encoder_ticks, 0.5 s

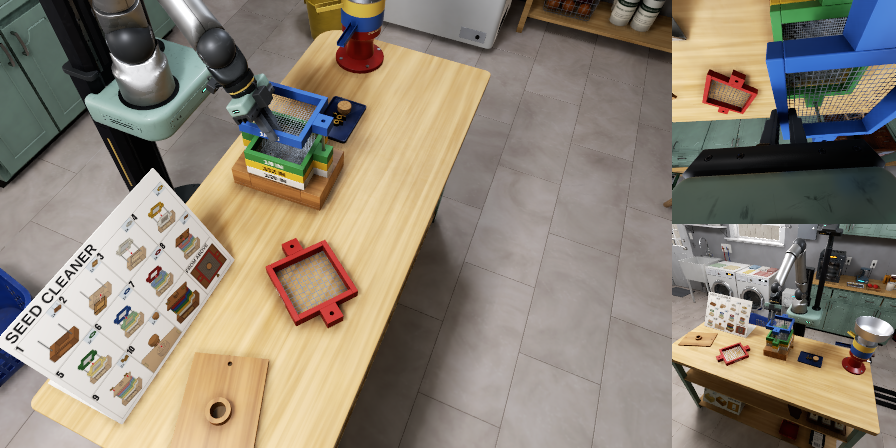R joints 49 7 34 128 16 18 -33, 497 -99 232, 50 2 -87, -5 100 0, 12. Torso joints 527. Base. Camera 953 -800 1052, -22 53 -82, 91 41 1
2607,2132,2439,3508,2235,2250,1670,12,527,0,0,2048

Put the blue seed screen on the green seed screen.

2604,2145,2437,3515,2233,2233,1668,0,527,0,0,2048
